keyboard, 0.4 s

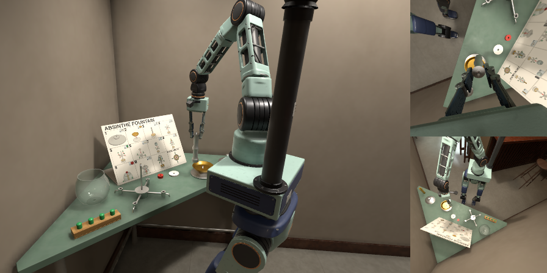R -22 412 1138, 0 100 0, -99 0 17, 32. Base. Camera 658, 2 35 94, 100 -5 0

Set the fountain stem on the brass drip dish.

> d37 f28 w38 e2 x32
